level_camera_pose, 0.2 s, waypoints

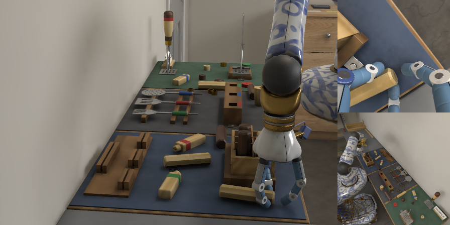R 211 493 952, 1 100 1, 20 1 -98, 30, tips 0 -25 147, 19 10 146, -20 12 146. Base. Camera 512, 0 32 95, 100 0 0
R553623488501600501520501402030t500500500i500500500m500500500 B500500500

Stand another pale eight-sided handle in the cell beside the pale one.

R553623488501600501520501402025t500503499i498499500m503497499
